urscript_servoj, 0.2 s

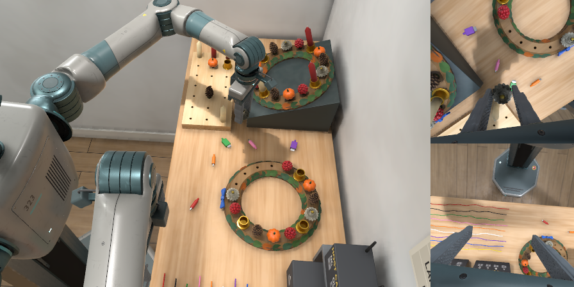R joints 114 30 -73 119 -56 104 -83, 413 -101 378, 0 0 -100, 0 100 0, 128. L joints 88 66 -80 106 -88 98 16, 552 430 158, -1 0 -100, -40 -92 1, 42. Torso joints 737. Base. Camera 578 -341 1091, -9 57 -82, 99 14 -1
servoj([1.9977, 0.5230, -1.2699, 2.0802, -0.9826, 1.8073, -1.4559]) # right
rq_move(0) # right
servoj([1.5343, 1.1536, -1.3942, 1.8497, -1.5414, 1.7152, 0.2827]) # left
rq_move(171) # left
set_torso([0.737])
set_base([0.000, 0.000, 0.0000])

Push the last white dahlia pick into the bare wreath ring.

servoj([1.9974, 0.5234, -1.2696, 2.0814, -0.9822, 1.8062, -1.4552]) # right
servoj([1.5502, 0.9948, -1.4131, 1.7286, -1.5609, 1.7078, 0.3976]) # left
rq_move(183) # left
set_base([0.000, 0.000, 0.0002])
